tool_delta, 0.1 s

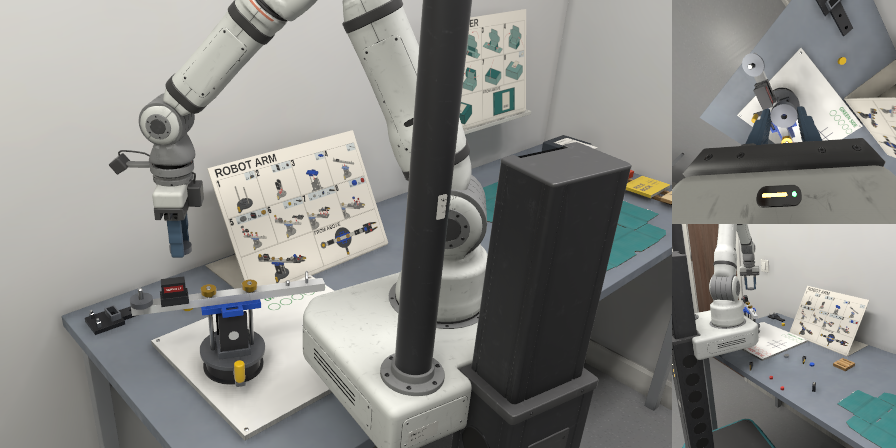R -255 563 1021, 1 100 1, -2 -1 100, 37. Base. Camera 827, 1 45 89, 100 -2 0

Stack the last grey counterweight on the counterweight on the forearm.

R544465494500500501463 B500500500
